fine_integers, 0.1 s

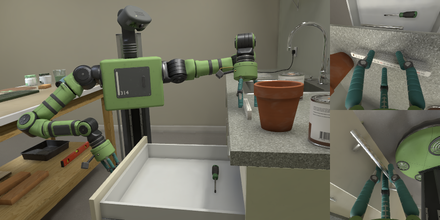R 319 -91 28, 17 44 -88, -31 -83 -47, 18. L 426 394 302, 31 -12 -94, -94 -18 -28, 57. Camera 1290 -9 515, -96 12 -23, 14 99 -6
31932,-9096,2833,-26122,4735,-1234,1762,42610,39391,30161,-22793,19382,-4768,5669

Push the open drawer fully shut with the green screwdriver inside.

31931,-9097,2832,-26121,4737,-1234,0,42539,39380,30517,-22803,19388,-4750,5675
